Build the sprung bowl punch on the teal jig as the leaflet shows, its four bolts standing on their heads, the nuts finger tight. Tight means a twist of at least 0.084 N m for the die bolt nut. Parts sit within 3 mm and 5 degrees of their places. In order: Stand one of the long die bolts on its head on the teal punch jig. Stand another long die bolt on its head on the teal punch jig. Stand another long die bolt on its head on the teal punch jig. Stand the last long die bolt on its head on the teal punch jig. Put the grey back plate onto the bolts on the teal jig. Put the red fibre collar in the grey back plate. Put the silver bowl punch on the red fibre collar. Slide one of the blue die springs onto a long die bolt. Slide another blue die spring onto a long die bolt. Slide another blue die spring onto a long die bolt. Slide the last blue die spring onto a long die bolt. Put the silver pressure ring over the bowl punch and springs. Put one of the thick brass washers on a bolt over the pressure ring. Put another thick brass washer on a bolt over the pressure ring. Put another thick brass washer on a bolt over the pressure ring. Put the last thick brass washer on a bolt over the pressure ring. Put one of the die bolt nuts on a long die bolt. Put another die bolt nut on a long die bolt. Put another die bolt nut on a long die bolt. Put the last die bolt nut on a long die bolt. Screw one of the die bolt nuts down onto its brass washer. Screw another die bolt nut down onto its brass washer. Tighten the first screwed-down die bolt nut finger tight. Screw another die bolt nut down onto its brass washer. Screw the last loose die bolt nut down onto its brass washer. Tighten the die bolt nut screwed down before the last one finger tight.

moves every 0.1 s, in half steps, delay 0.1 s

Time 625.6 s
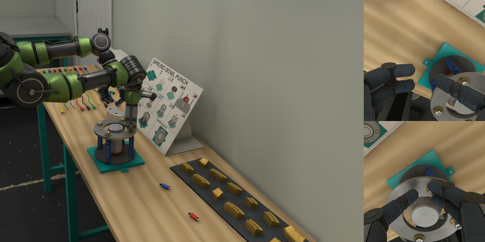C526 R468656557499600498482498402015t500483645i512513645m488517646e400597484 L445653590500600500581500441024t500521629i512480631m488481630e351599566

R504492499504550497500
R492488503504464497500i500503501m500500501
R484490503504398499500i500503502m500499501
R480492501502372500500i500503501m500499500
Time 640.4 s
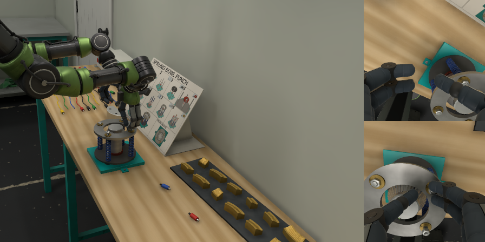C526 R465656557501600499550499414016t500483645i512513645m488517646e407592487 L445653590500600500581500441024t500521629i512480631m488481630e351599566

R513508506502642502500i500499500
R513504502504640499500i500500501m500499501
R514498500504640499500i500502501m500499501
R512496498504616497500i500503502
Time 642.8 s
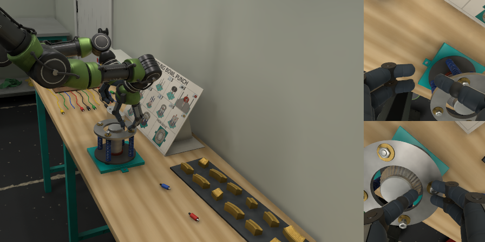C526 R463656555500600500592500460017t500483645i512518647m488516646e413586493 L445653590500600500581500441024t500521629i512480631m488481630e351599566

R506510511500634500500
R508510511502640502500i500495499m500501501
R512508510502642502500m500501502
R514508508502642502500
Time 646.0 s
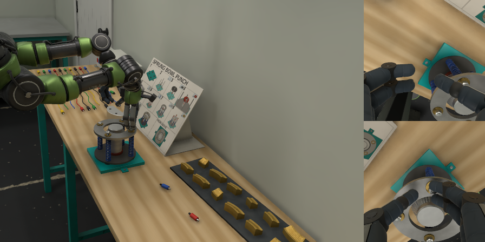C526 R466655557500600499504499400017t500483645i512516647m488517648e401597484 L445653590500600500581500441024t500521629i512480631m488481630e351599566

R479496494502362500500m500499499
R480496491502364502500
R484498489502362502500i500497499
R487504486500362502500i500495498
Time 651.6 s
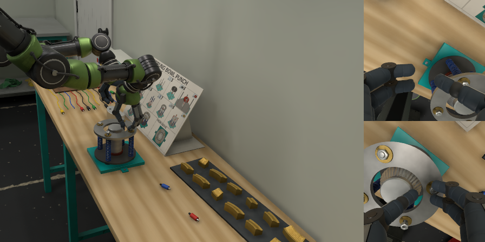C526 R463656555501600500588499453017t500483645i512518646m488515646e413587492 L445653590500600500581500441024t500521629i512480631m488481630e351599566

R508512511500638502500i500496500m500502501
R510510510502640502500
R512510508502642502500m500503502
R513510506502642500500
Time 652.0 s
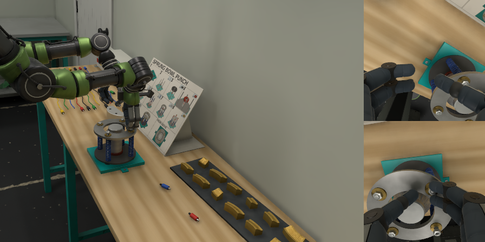C526 R466656557500600498528498404016t500483645i512515646m488515646e404594486 L445653590500600500581500441024t500521629i512480631m488481630e351599566

R514506502504640499500i500499501
R514500498504638499500
R506496499506576499500
R494490503504488499500i500502501
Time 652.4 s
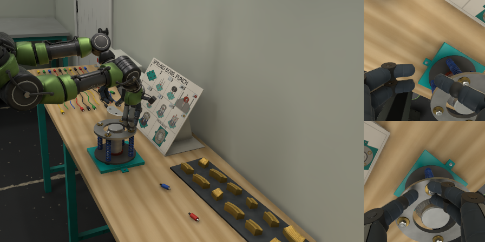C526 R468656557499600498456498410016t500483645i512513646m488517647e398598483 L445653590500600500581500441024t500521629i512480631m488481630e351599566

R485490505504412499500i500503501
R480492503504376499500i500503501
R478494500504366499500m500499500
R479494496504364499500i500501500m500499499
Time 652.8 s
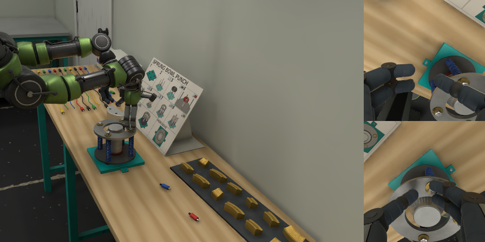C526 R466655557500600499514499401018t500483645i512517648m488518647e402596484 L445653590500600500581500441024t500521629i512480631m488481630e351599566

R480496491502364500500m500499499
R482496489500362502500m500499499
R485500486500362502500i500497499
R489506484500366502500
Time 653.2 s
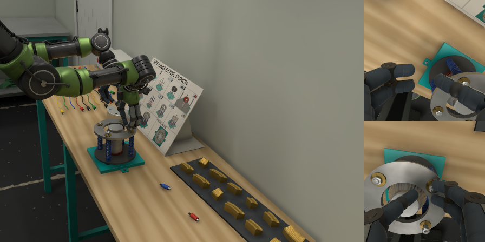C526 R463655556501600500581499442018t500483645i512520648m488516646e411589490 L445653590500600500581500441024t500521629i512480631m488481630e351599566

R492510489500428502500i500495498
R496514501500514502500
R501514508500590500500i500495498
R504512511500626500500m500500501
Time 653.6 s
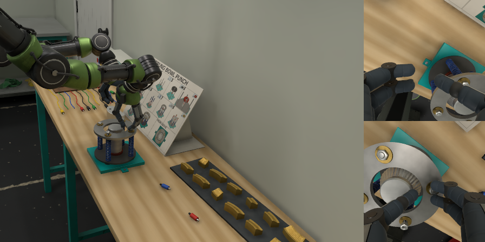C526 R464656555501600500588499453016t500483645i512516646m488516645e413587492 L445653590500600500581500441024t500521629i512480631m488481630e351599566

R506512511500638502500
R510510510500640502500
R512510508502642502500i500499501m500500502
R513510506502642500500i500500501
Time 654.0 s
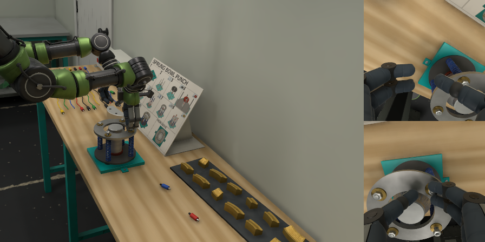C526 R466656557500600498528498404015t500483645i512513645m488516646e404594486 L445653590500600500581500441024t500521629i512480631m488481630e351599566

R514506502504642499500i500501501
R514500498504638499500
R506494499506576499500i500503502
R494490503506488499500i500504502
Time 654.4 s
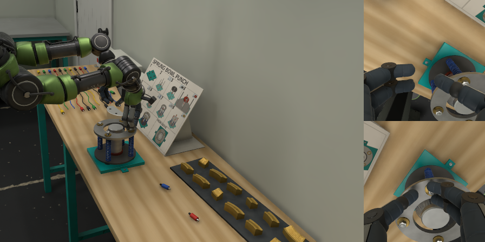C526 R468656557499600498456498410015t500483645i512513646m488517647e398598483 L445653590500600500581500441024t500521629i512480631m488481630e351599566

R485490505504412499500i500504502
R480492503502376500500i500504501
R480494499502366500500i500503501
R479494496504364499500m500500499
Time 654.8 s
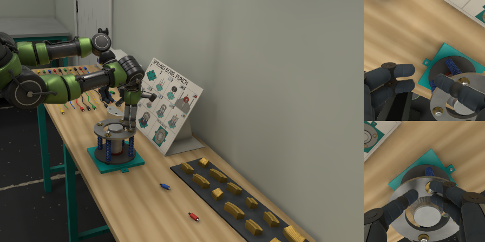C526 R466656557500600498514498401017t500483645i512518648m488516648e402596484 L445653590500600500581500441024t500521629i512480631m488481630e351599566

R480496491502362500500
R482496489502362502500i500499499
R485500486500362502500i500497499
R489506484500366502500i500496498
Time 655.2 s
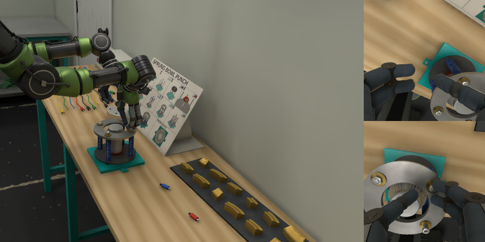C526 R463655556501600500581499442019t500483645i512521648m488516647e411589490 L445653590500600500581500441024t500521629i512480631m488481630e351599566

R492510489500428502500i500495498
R496514501500514502500i500495498
R501514508500590500500
R504512511500626500500i500495499
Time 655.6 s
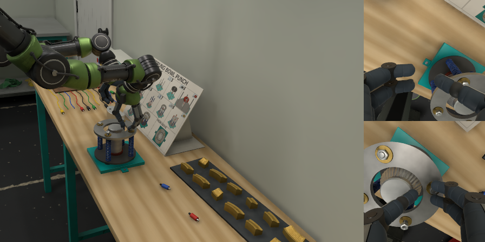C526 R463656555501600500588499453017t500483645i512517646m488515646e412587492 L445653590500600500581500441024t500521629i512480631m488481630e351599566

R508512511500638502500
R510510510500640502500
R514510508502642502500m500501502
R513510506502642500500i500500501
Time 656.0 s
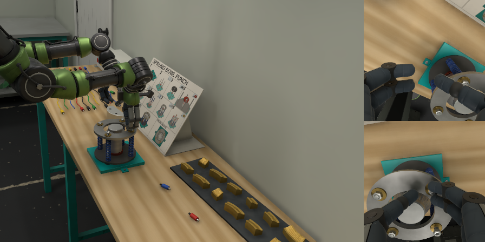C526 R466657557500600498528498404015t500483645i512513645m488516646e404594486 L445653590500600500581500441024t500521629i512480631m488481630e351599566

R514506502504642499500i500501501
R514500498504638499500i500502502
R512496498506608497500i500504502
R506496501506564497500i500505502
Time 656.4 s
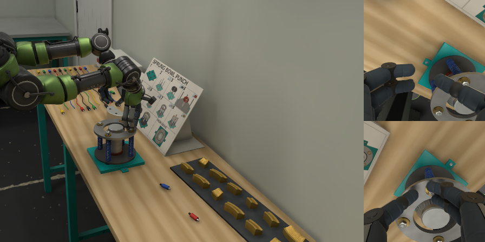C526 R469656557499600498453498412016t500483645i512512646m488518647e398598483 L445653590500600500581500441024t500521629i512480631m488481630e351599566

Ri500505502m500498500
Ri500505502
Ri500504501
Ri500504501m500497499
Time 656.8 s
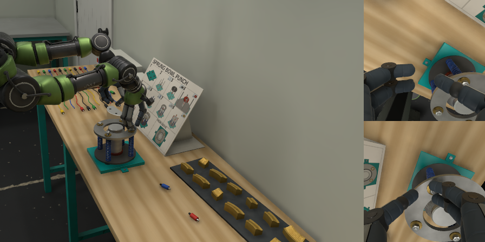C526 R469656557500600499444499417017t500483645i512515647m488518648e396599483 L445653590500600500581500441024t500521629i512480631m488481630e351599566

hold
R494498501500470500500i500504501m500496499
R486494502500426500500
R482492503502388500500m500497499
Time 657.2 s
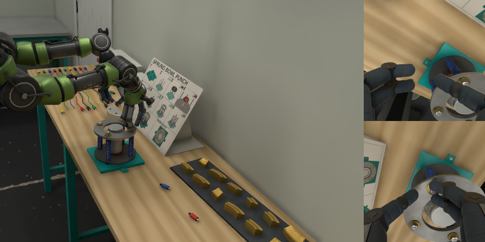C526 R468656557500600499457498410016t500483645i512516647m488515647e397598483 L445653590500600500581500441024t500521629i512480631m488481630e351599566

R480492501502370500500m500500499
R479494497502364500500i500502500m500501500
R481496495502362500500m500502500
R492496487502362502500i500499499
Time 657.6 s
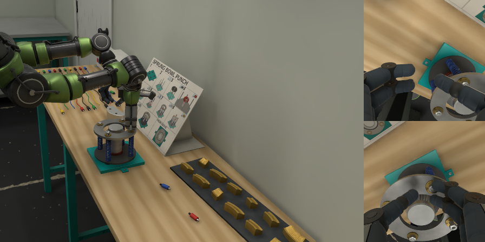C526 R465656557501600499533498406018t500483645i512520648m488515646e404595485 L445653590500600500581500441024t500521629i512480631m488481630e351599566

R508496476502364502500i500498499
R514496475502394502500i500497499
R511496482500438502500
Ri500498500
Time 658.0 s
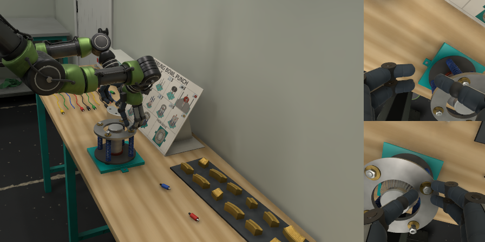C526 R467655554500600501584500445017t500483645i512518647m488516646e413587490 L445653590500600500581500441024t500521629i512480631m488481630e351599566

hold
hold
hold
R482502501500456500500
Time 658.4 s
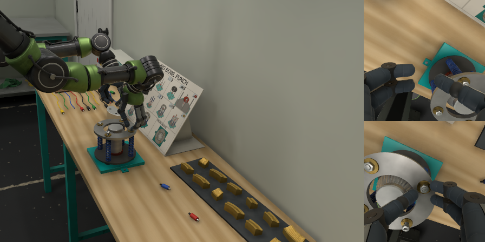C526 R467655553500600500585500447017t500483645i512516647m488516646e414587491 L445653590500600500581500441024t500521629i512480631m488481630e350599566

R470506505500426500500
R471510509500464500500
R486512515500542500500
R498510513500606500500
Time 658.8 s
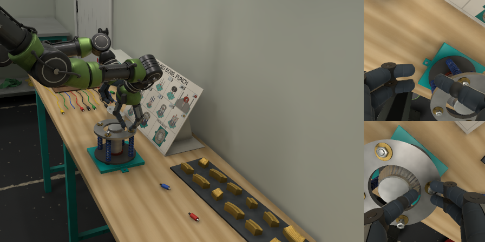C526 R464656555501600500593499463017t500483645i512516647m488517646e414585493 L445654590500600500581500441024t500521629i512480631m488481630e351599566

R504508511500632502500
R508506511502638502500
R512504510502640502500
R514504508502640500500m500498500
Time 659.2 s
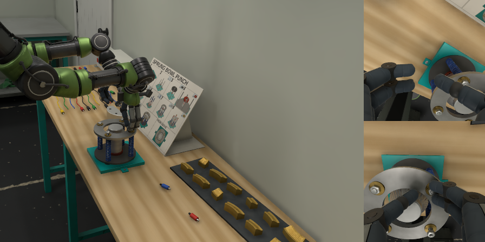C526 R465657557500600499541499409017t500483645i512515646m488518646e406593486 L445653590500600500581500441024t500521629i512480631m488481630e351599566

R515504504502640500500m500497500
R514498502502640500500
R514494500504624499500
R504490501504548497500i500502501m500497500
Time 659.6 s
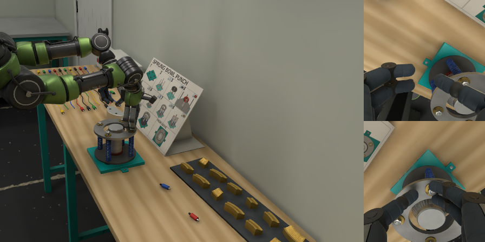C526 R468657557499600498463498407017t500483645i512515646m488517647e398598483 L445653590500600500581500441024t500521629i512480631m488481630e351599566

R492488503504462497500m500496500
R484488503502398498500
R480492501502372500500
R479494497502364502500
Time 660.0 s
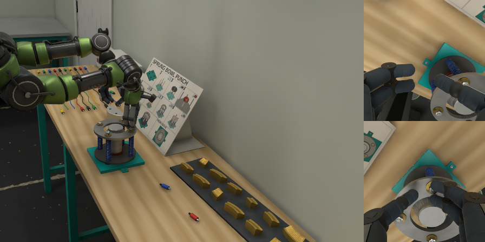C526 R467655557500600498499498400016t500483645i512518647m488514647e401597483 L445653590500600500581500441024t500521629i512480631m488481630e351599566

R481496495502362502500m500502500
R482496491502362502500i500497499
R484498489502362502500
R485502486500362502500i500495498
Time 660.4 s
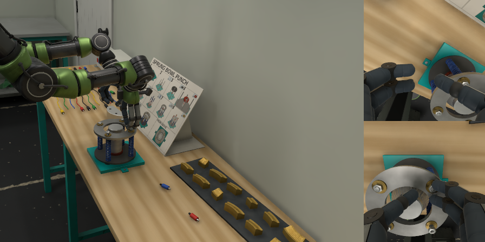C526 R464655556501600500572499431018t500483645i512520648m488515647e409590489 L445653590500600500581500441024t500521629i512480631m488481630e351599566

R489506486500378502500i500494498
R495510493500452500500
R498514502500540500500i500495498
R502512510500604500500m500503501
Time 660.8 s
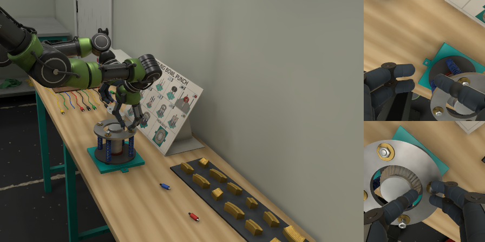C526 R463656555501600500593499463016t500483645i512518647m488513645e413586493 L445653590500600500581500441024t500521629i512480631m488481630e351599566

R506510513500632502500i500495498
R508508513500638502500i500495499m500504501
R512508510500640502500m500504502
R514508508502640500500
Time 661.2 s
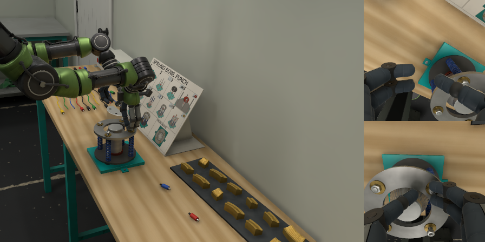C526 R465657557500600498541499409016t500483645i512514645m488516646e406593487 L445653590500600500581500441024t500521629i512480631m488481630e351599566

R515506504502642500500i500498500
R516502499504642497500i500500501
R514494498504626497500i500502501m500500501
R504490501504550497500i500504502
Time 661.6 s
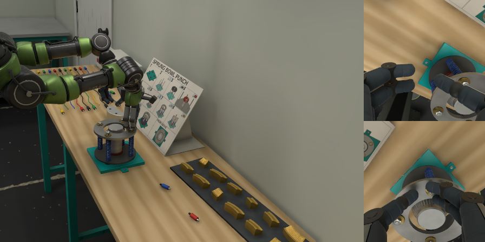C526 R468657557499600498464498407015t500483645i512511645m488519647e398598483 L445653590500600500581500441024t500521629i512480631m488481630e351599566

R492486503504464499500i500505502m500498500
R484488503504398499500i500505502m500497500
R480492501502372500500i500505501m500497499
R479496497502364500500i500504501
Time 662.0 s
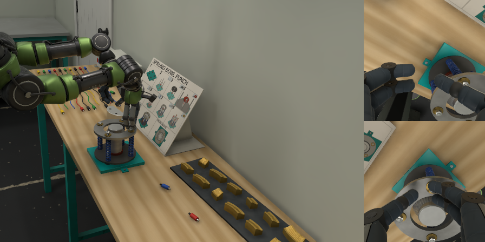C526 R467655557500600499499499400017t500483645i512515647m488517648e401597483 L445653590500600500581500441024t500521629i512480631m488481630e351599566

R481496495502362500500
R482498489502362502500
R483498487502364502500
R487502484500364502500
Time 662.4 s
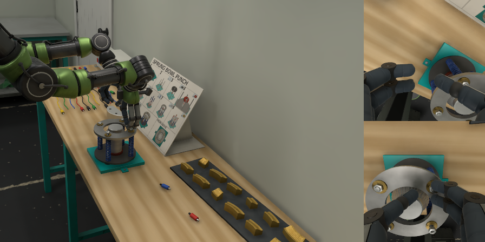C526 R464655556501600499572499431018t500483645i512519648m488516647e409590489 L445653590500600500581500441024t500521629i512480631m488481630e351599566

R489506486500378502500i500498499
R493510493500452502500
R497514505500538502500i500497499
R502512510500604500500i500497499
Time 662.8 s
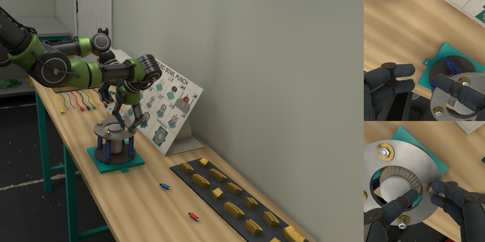C526 R463656555500600500593500463017t500483645i512517647m488516646e414585493 L445653590500600500581500441024t500521629i512480631m488481630e351599566

R506512511500632500500
R508512511500640502500i500498500
R512510510502642502500
R514510508502642502500
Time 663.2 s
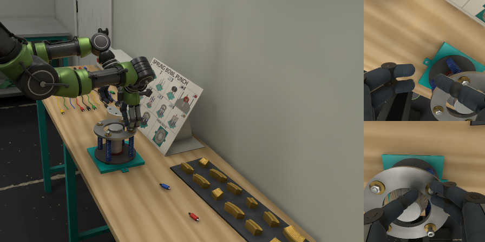C526 R465656557500600498541498409016t500483645i512515646m488516646e406593487 L445653590500600500581500441024t500521629i512480631m488481630e351599566

R513508504504640499500
R514504500504640499500i500501501
R512498498504626499500m500499501
R502492502504550499500i500504502
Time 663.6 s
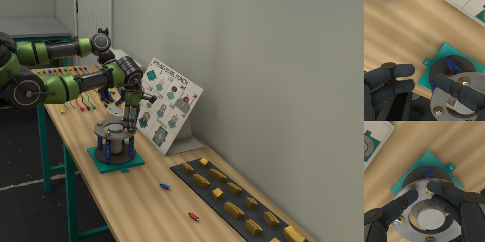C526 R468657557499600498464498407016t500483645i512512645m488518647e398598483 L445653590500600500581500441024t500521629i512480631m488481630e351599566

R492488503504464499500i500505502m500498500
R483488505504398499500m500497500
R480492503504372499500i500504501m500497499
R477494498504364499500
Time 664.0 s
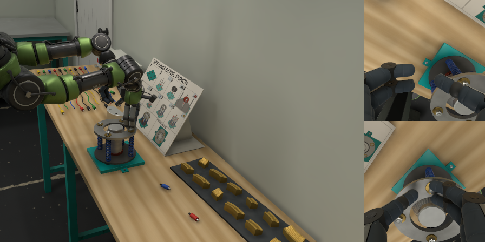C526 R467656557499600498500498400017t500483645i512517647m488516647e401597484 L445653590500600500581500441024t500521629i512480631m488481630e351599566

R479494496504362499500m500500499
R482496491502362500500
R484498489500364500500i500498500m500501500
R487502484500364502500
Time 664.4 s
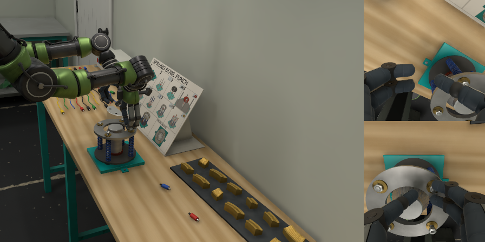C526 R464655556501600500572499431018t500483645i512519648m488516646e409590489 L445653590500600500581500441024t500521629i512480631m488481630e351599566

R489506484500378502500i500497499
R495510493500452502500
R499514504500538502500i500496498
R504512510500606500500i500497499
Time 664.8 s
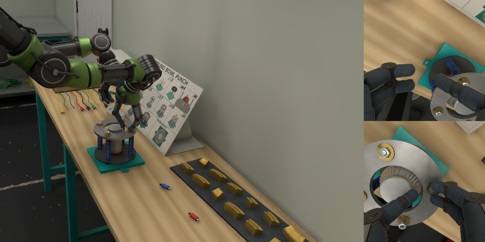C526 R463656555501600500593499463017t500483645i512517647m488515646e414585493 L445653590500600500581500441024t500521629i512480631m488481630e351599566

R506512511500632502500
R508510511500640502500i500498500
R512510510502640502500
R514510508502640502500i500500501m500502502
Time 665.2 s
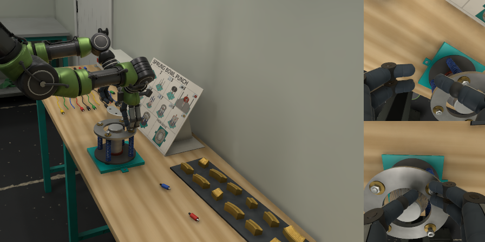C526 R465657557501600498541498409015t500483645i512514646m488515645e406593487 L445653590500600500581500441024t500521629i512480631m488481630e351599566

R513508504504640499500
R514504500504642499500
R514498498504634499500i500501501m500502502
R510498500506596497500i500502501
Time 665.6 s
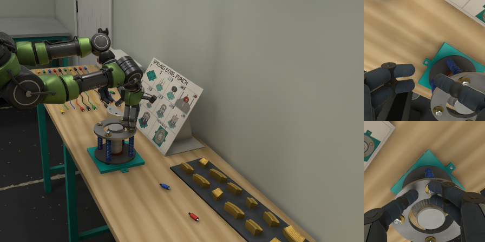C526 R468656557499600498463498407015t500483645i512513646m488516646e398598483 L445653590500600500581500441024t500521629i512480631m488481630e351599566

R506498501i500503501
R500498502504518497500i500503501
hold
R498500500i500502501m500499500
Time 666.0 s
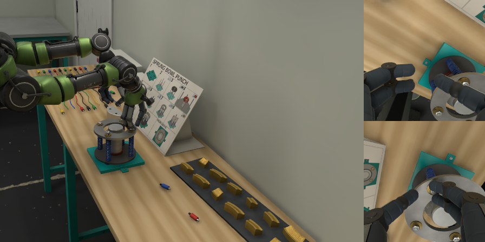C526 R469656557500600499444499417017t500483645i512515647m488518648e397599483 L445653590500600500581500441024t500521629i512480631m488481630e351599566

Ri500502501
R494498501502478500500m500498500
R488494502502436500500
R482492503502396500500i500502500m500498499
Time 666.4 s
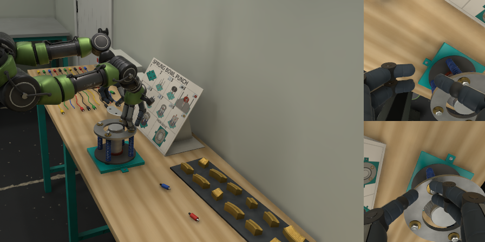C526 R468656557500600499455499411017t500483645i512516647m488517647e397598483 L445653590500600500581500441024t500521629i512480631m488481630e351599566

R480492503502372500500
R480492501502364500500i500502500
R481494497502362500500
R483496493502362502500i500499499
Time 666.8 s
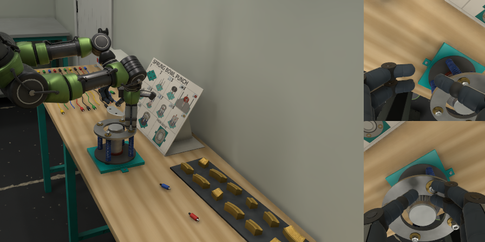C526 R465655557501600499529499404018t500483645i512519648m488516647e404595485 L445653590500600500581500441024t500521629i512480631m488481630e351599566

R484496489502362502500i500498499
R485500486500362502500i500497499
R487504484500362502500i500496499
R490510488500412502500i500496499
